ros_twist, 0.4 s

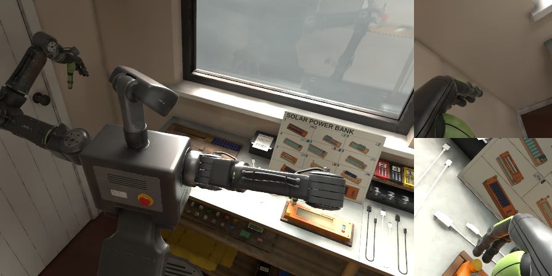R 290 -515 49, 3 0 -100, 100 4 3, 20, tips 15 30 124, 24 64 125, 6 64 125, -10 41 65, -22 40 58. L 401 445 395, 0 0 -100, -100 0 0, 96, tips 15 12 123, 21 -106 124, 4 -106 125, -13 -107 122, -28 -104 102. Base. Camera -596 -346 1006, 77 17 -62, 24 -97 3

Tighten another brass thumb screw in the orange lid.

right_twist: {linear: {x: 0.002, y: -0.002, z: 0.002}, angular: {x: 0.00, y: 0.00, z: 0.38}}
right_gripper: {position: 0.020}
right_thumb: {thumb_x: 0.000, thumb_y: 0.000, thumb_z: 0.000}
right_index: {index_x: 0.000, index_y: 0.000, index_z: 0.000}
right_middle: {middle_x: 0.000, middle_y: 0.000, middle_z: 0.000}
right_ring: {ring_x: 0.000, ring_y: 0.000, ring_z: 0.000}
right_little: {little_x: 0.002, little_y: -0.003, little_z: 0.001}
left_twist: {linear: {x: 0.000, y: 0.000, z: 0.000}, angular: {x: 0.00, y: 0.00, z: 0.00}}
left_gripper: {position: 0.096}
left_thumb: {thumb_x: 0.000, thumb_y: 0.000, thumb_z: 0.000}
left_index: {index_x: 0.000, index_y: 0.000, index_z: 0.000}
left_middle: {middle_x: 0.000, middle_y: 0.000, middle_z: 0.000}
left_ring: {ring_x: 0.000, ring_y: 0.000, ring_z: 0.000}
left_little: {little_x: 0.000, little_y: 0.000, little_z: 0.000}
cmd_vel: {linear: {x: 0.000, y: 0.000}, angular: {z: 0.000}}
